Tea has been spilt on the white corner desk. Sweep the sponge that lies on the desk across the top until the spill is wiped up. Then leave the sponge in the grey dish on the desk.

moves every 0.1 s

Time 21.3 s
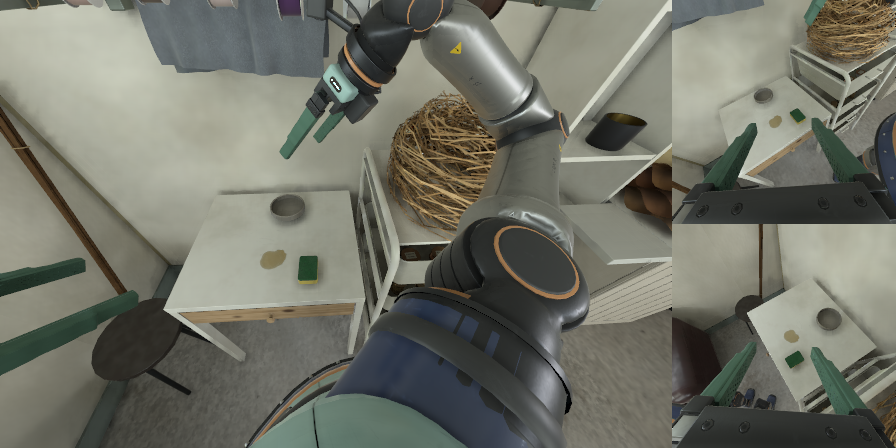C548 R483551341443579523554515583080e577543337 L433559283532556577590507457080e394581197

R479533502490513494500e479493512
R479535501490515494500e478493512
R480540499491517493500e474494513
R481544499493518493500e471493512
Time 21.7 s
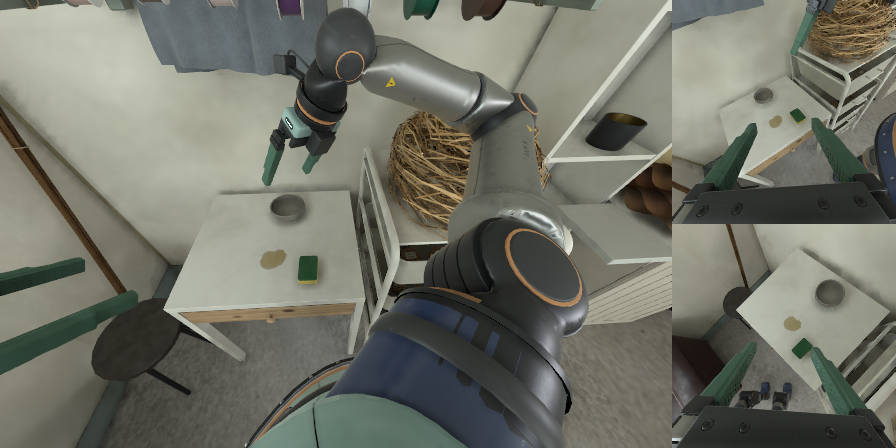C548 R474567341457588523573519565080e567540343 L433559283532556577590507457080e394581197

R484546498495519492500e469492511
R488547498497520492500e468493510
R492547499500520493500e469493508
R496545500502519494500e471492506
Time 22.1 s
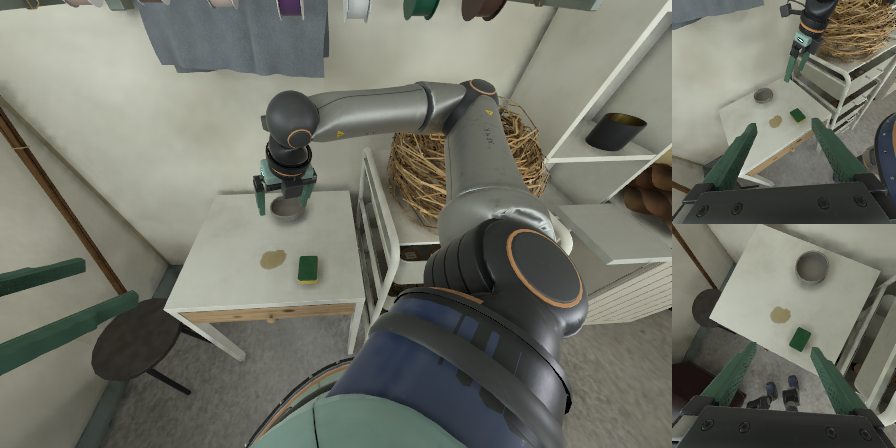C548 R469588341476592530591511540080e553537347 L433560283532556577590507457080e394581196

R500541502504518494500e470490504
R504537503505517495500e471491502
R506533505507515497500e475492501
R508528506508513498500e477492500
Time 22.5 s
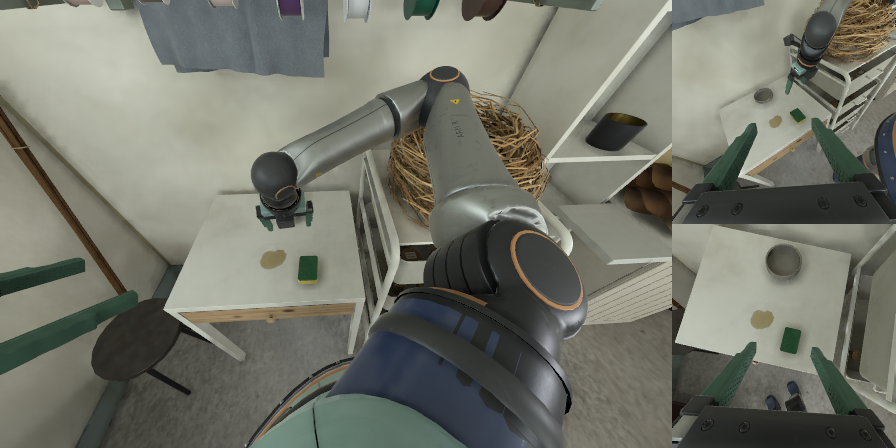C548 R471604343490590542598503517080e541533348 L433559283532556577590507457080e394581196

R509523507508511498500e478493499
R508518507507509499500e481494498
R507514507506507500500e486495498
R505510505504505500500e491495499
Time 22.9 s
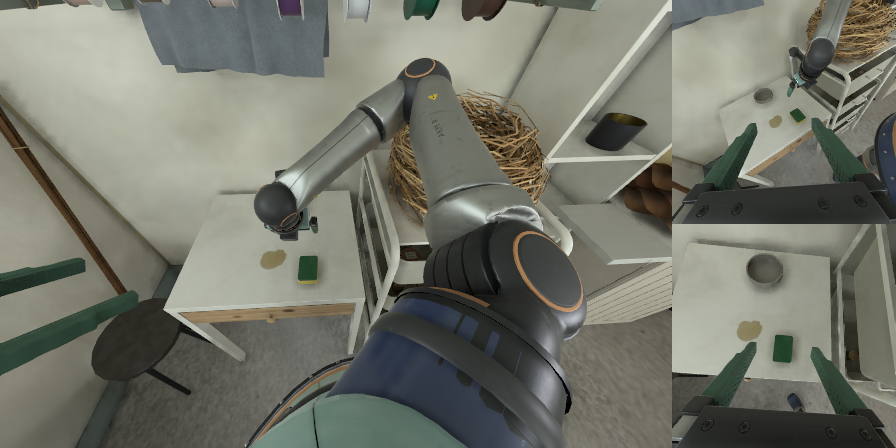C548 R474612346497586551600500505080e533530347 L433559283532556577590507457080e394581196

R503505503502503500500e494498499
R502502502
hold
hold
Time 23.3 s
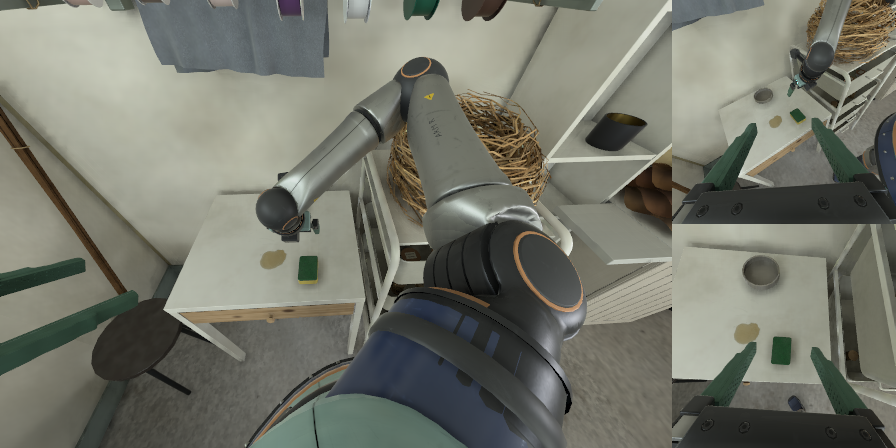C548 R475613347498585553600500503080e532530347 L433560283532556577590507457080e394581196

hold
hold
R500504500e498503500 L500504500e500504500
R500509500e498509500 L500509500e500509500
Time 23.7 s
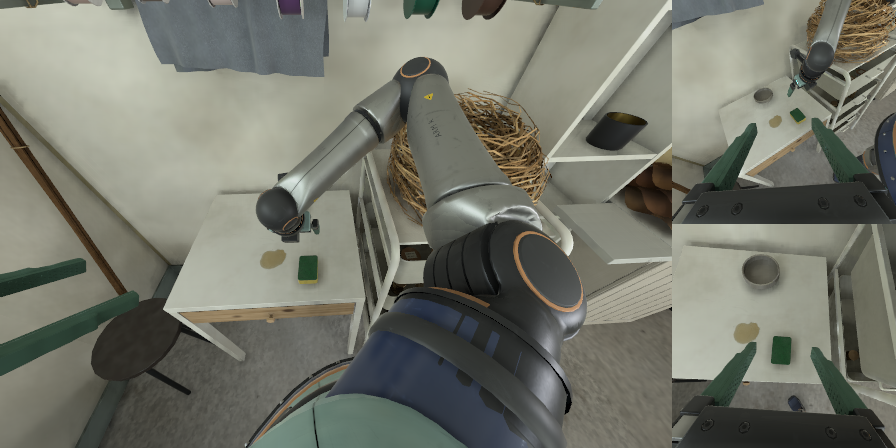C548 R475613346498585553600500503080e531529347 L433560283532556577590507457080e394581196

R499515500e499515500 L500515500e500515500
R500520500e499520500 L500521500e500520499
R500525500e498523500 L500525500e501524498
R500526500e498524500 L500526500e501524497
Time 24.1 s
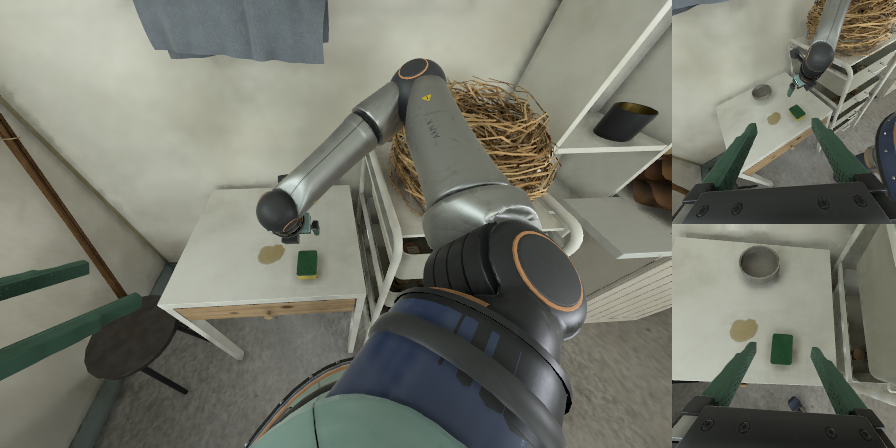C548 R475614346498585552600500503080e531529347 L433561283532556577590507457080e394581196

R500523500e499522500 L500522500e500522499
R500521500e500522500 L500521500e500521501
R500519500e500520500 L500519500e500520501
R500520500e499521500 L499521500e500520500
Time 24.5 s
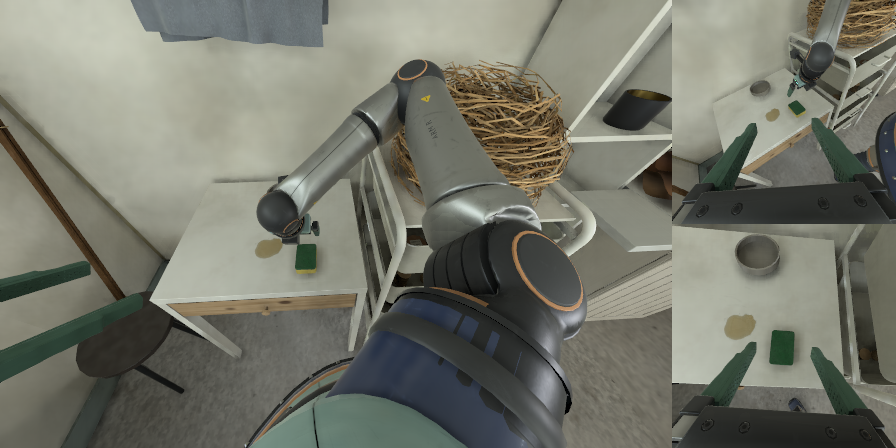C548 R475615346498585553600500503080e531529347 L433561282532556577590507457080e395582195

R500520500e499521500 L499521500e500520500
R500521500e499521500 L500521500e500521500
R500520500e499520500 L500520500e500520500
R500518500e500519500 L500517500e499518501
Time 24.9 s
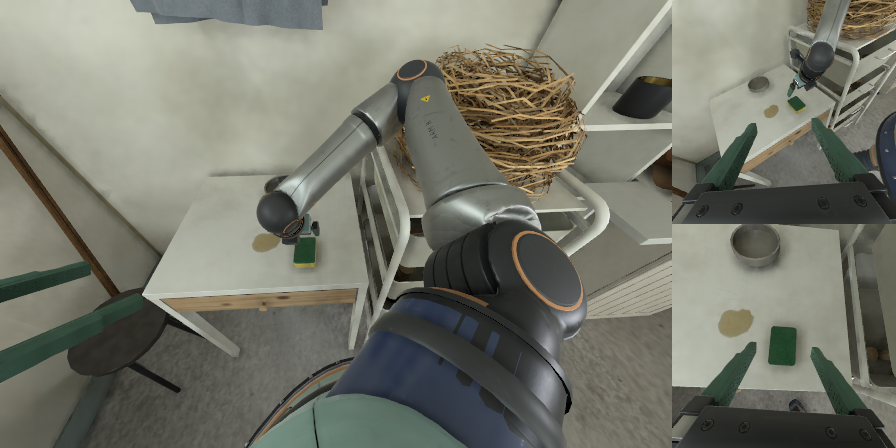C548 R475615346498585553600500503080e531529347 L433561283532556577590507457080e395582195

R500519500e500520500 L500519500e499519501
R500520500e500521500 L500521500e500520500
R500521500e499521500 L500521500e500521500
R500520500e499520500 L500520500e500520501
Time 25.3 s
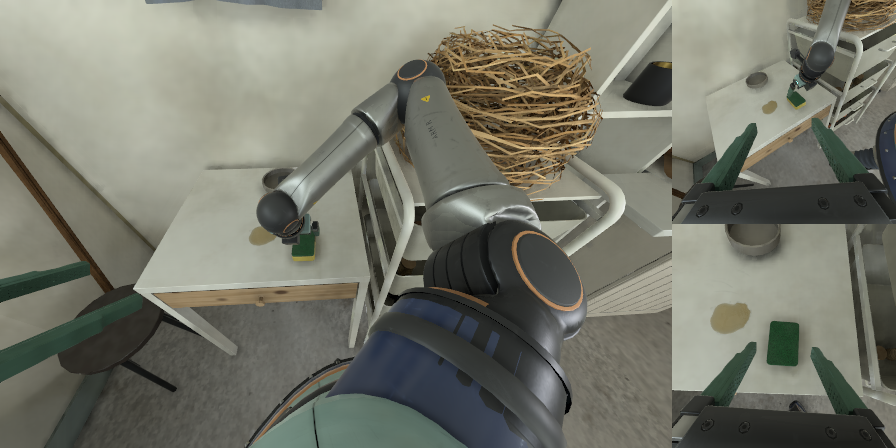C548 R475614346498585553600500503080e531529347 L433561283532556577590507457080e395582195

R500517500e500518500 L500517500e499518502
R500512500e502516499 L500512500e498514504
R500506500 L500505500e498507503
hold
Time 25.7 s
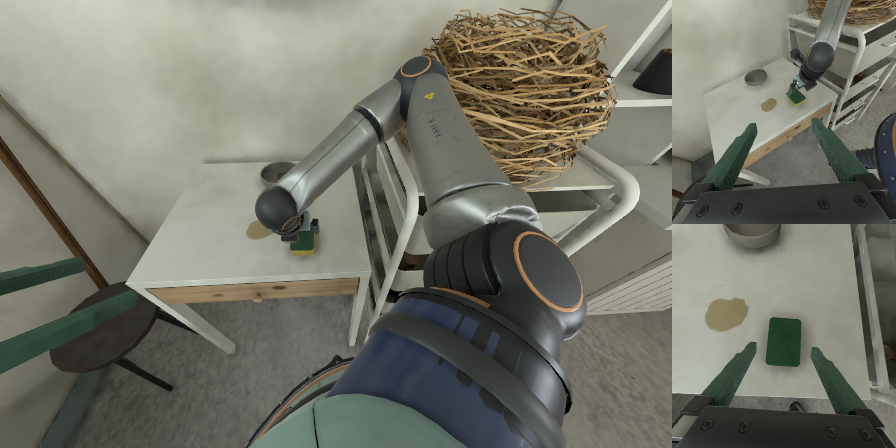C548 R475612346498585553600500503080e531529347 L433559283532556577590507457080e394581197

R500500500501500500500
hold
hold
R501509504499499500500e504510502
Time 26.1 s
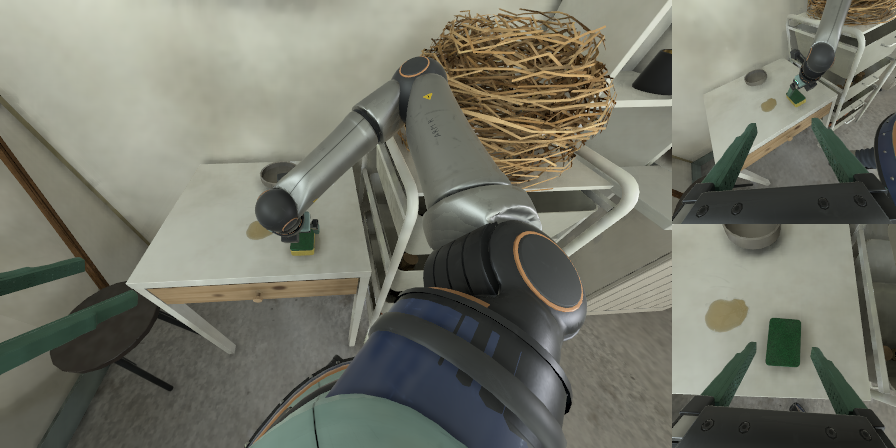C548 R475613347498585553600500503080e531530347 L433559283532556577590507457080e394581197

R501517507e505519504
R501522509500499500500e506524505
R500522509e505524504
R500521508
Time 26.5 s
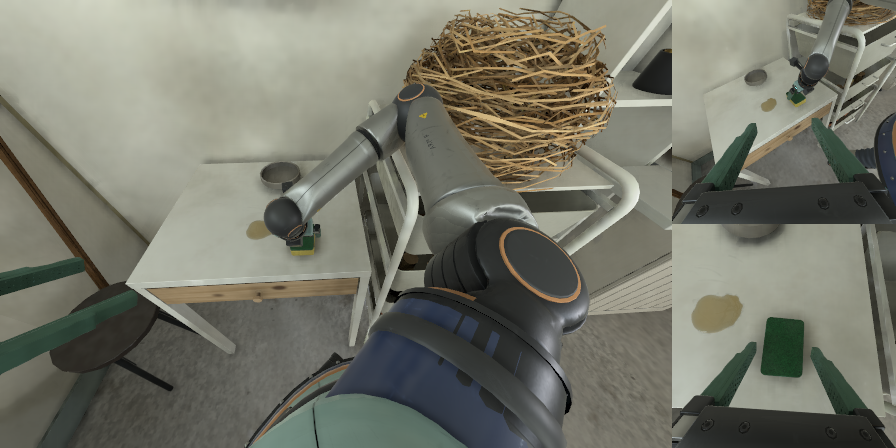C548 R475622350498585553600500504080e533539349 L433559283532556577590507457080e394581197

R500520507
R500518506
R500515504
R500509502
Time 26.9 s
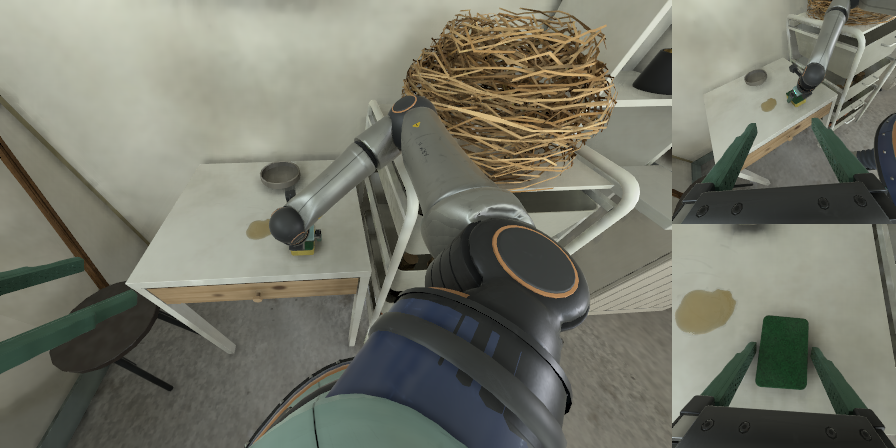C548 R475629353498585553600500504080e533543349 L433559283532556577590507457080e394581197

R500503501
hold
R500500500500500500460
R500500500500500500460
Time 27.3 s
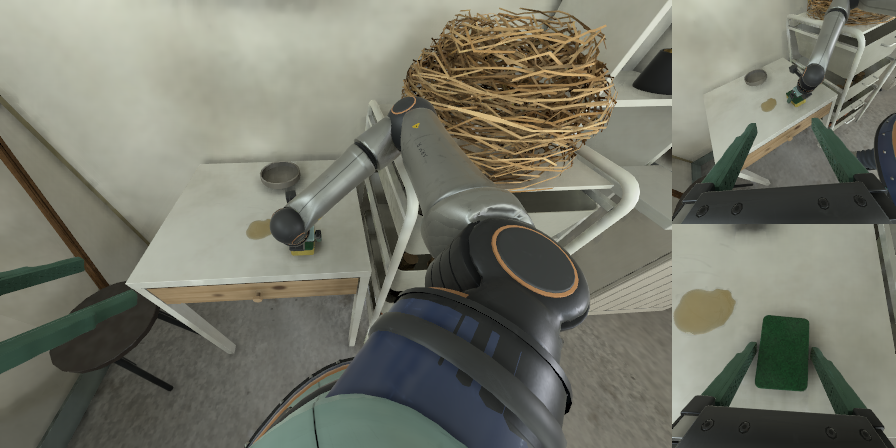C548 R475629353498585553600500505075e532543349 L433559283532556577590507457080e394581197

R500500500500500500460
hold
hold
hold
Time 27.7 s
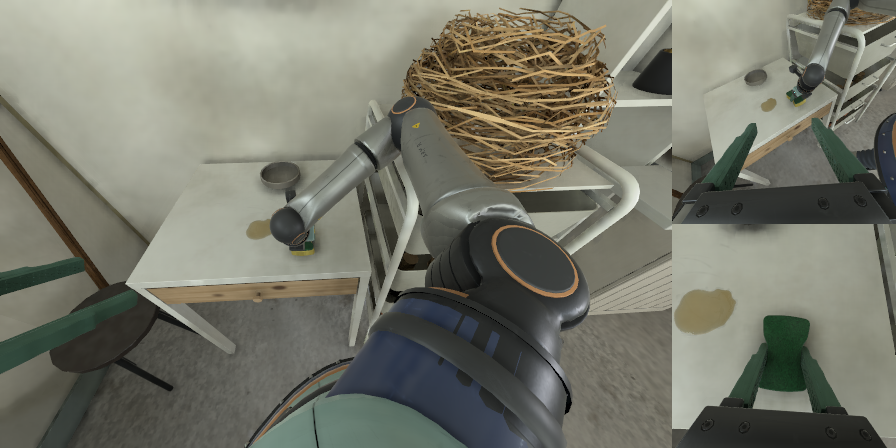C548 R475629353497585553600500505042e532543349 L433559283532556577590507457080e394581197

hold
R500501500500500500496
hold
R500501500500500500490
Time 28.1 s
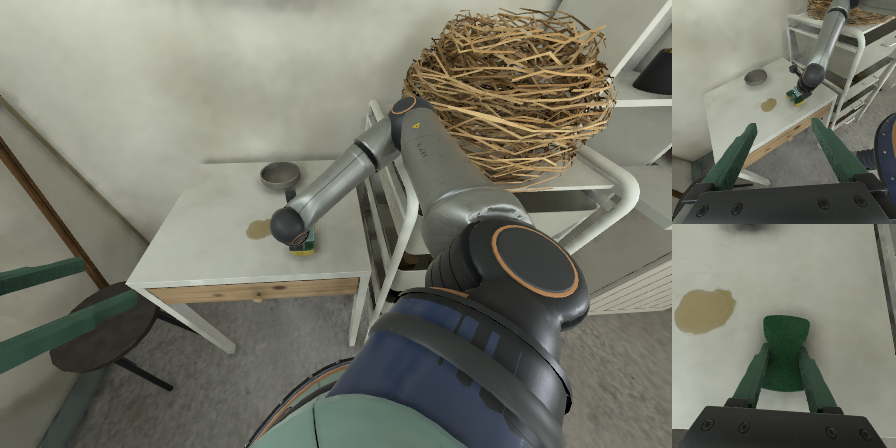C548 R475629353497585553600500505035e532543349 L433559283532556577590507457080e394581197

R500501500500500500490
R500501500500500500507
hold
hold
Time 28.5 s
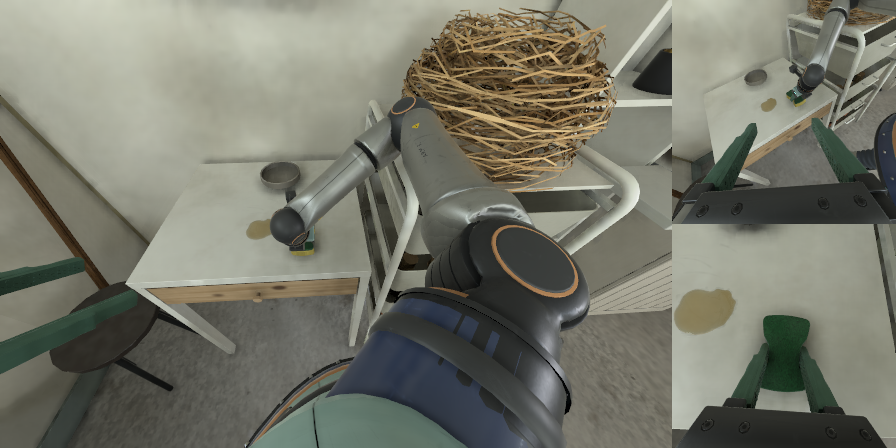C548 R475629353497585553600500505041e532543349 L433559283532556577590507457080e394581197

R499492501500500500497
R496482504
R490471510500498500500
R485469516500497500500
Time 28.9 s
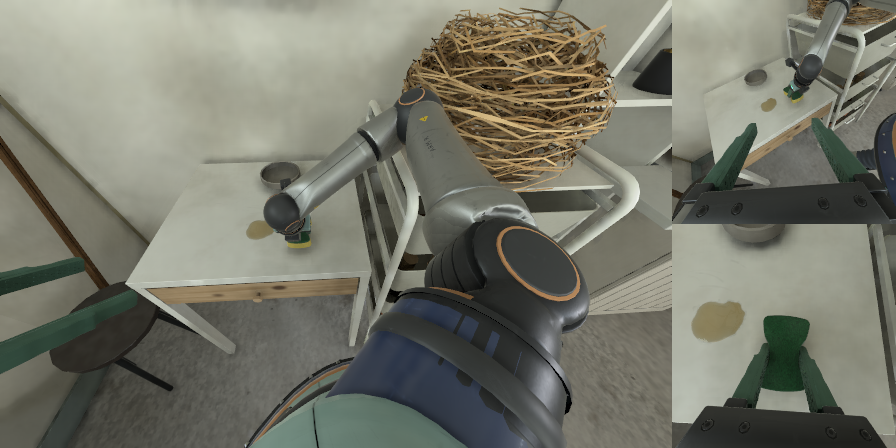C548 R472620356496585553600500507040e534540349 L433559283532556577590507457080e394581197

R481486522500496500500
R478508524500496500500e489502500
R483521519500497500500e486506500
R490523511500498500500
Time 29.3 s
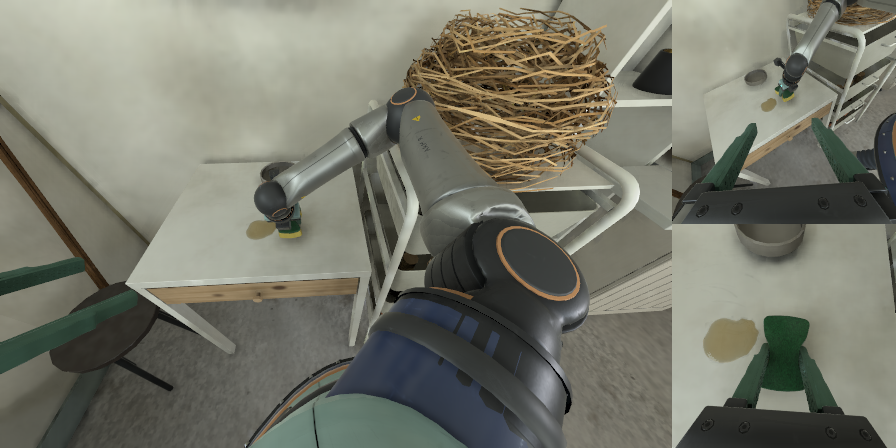C548 R465624364494585552599500511040e531540349 L433559283532556577590507457080e394581197

R496519504
R498514502
R499508500
hold
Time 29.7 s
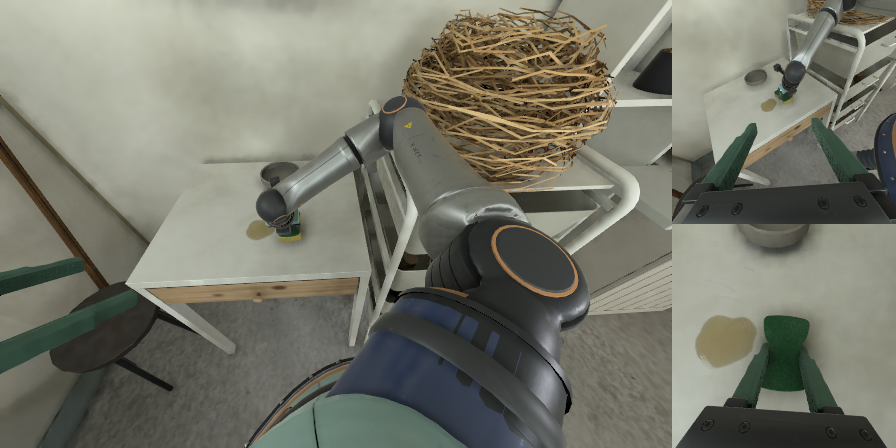C548 R464629365494585552599500512040e528543349 L433559283532556577590507457080e394581197

hold
hold
R499501500
R493502500
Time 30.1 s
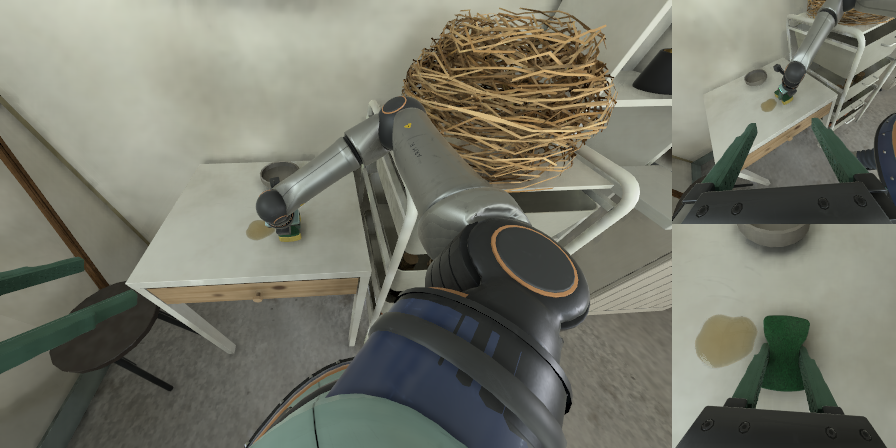C548 R463629365494585552599500512040e528543349 L433559283532556577590507457080e394581197

R484502500
R476502499
R471501498
R470501498
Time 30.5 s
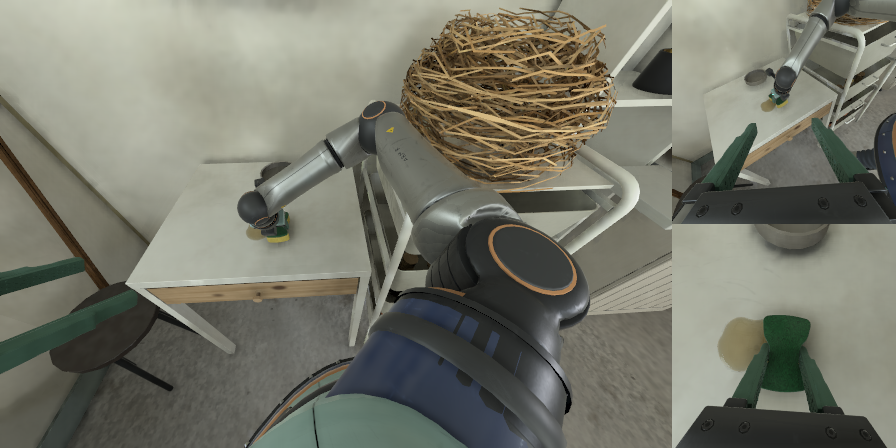C548 R453629364494585552599500512040e519545348 L433559283532556577590507457080e394581197

R469501497
R470501497
R469501497
R470501497
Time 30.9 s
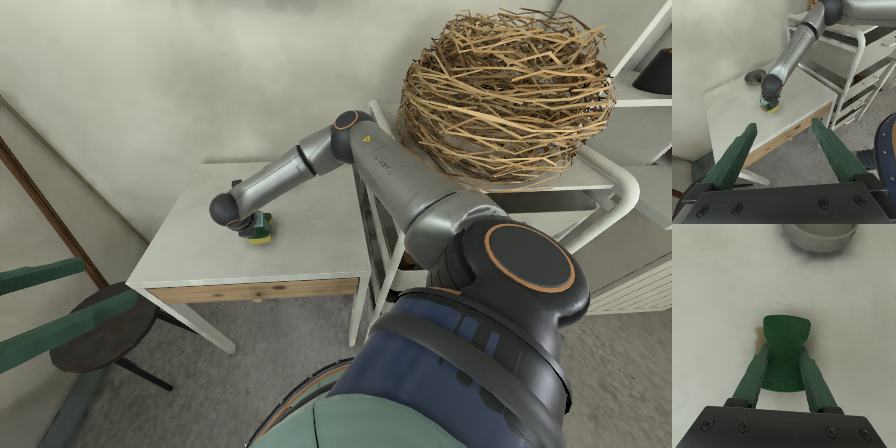C548 R440630363494585552599500511040e508547344 L433559283532556577590507457080e394581197

R470501496
R470501496
R470501498
R472501503
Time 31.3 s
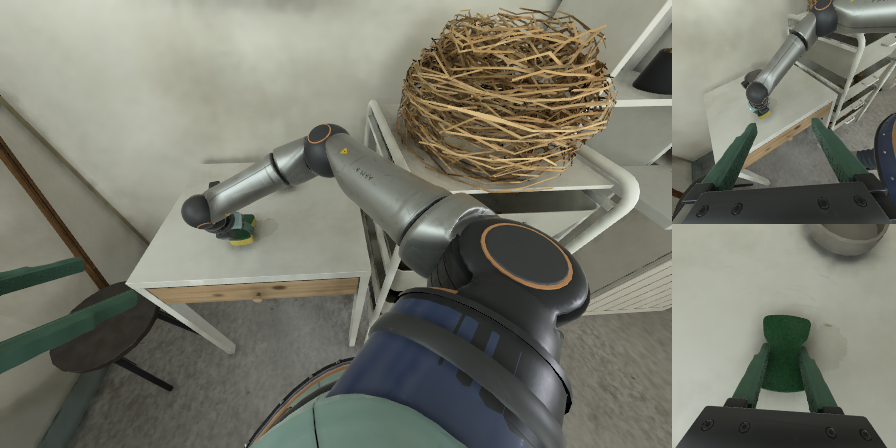C548 R427630362494585552599500511040e497550338 L433559283532556577590507457080e394581197

R479501509
R498501512
R516501513501499501500
R528501511
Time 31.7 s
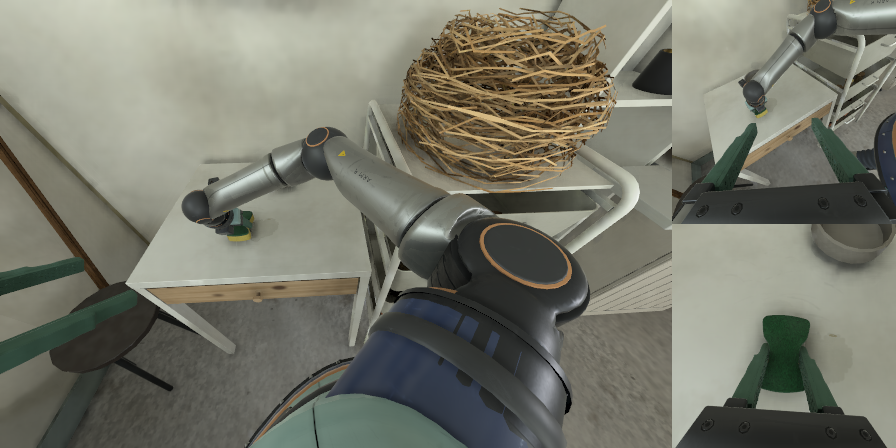C548 R427630366493585552599501512040e496551338 L433559283532556577590507457080e394581197

R532501507
R533501506
R533502505500501499500
R533502504
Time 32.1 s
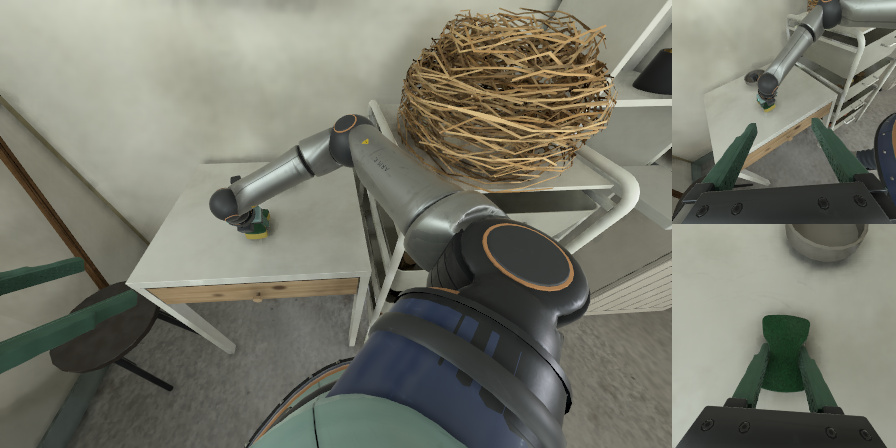C548 R440630368493585553599501512040e507548344 L433559283532556577590507457080e394581197

R534502505
R533502505
R533502504
R534502504
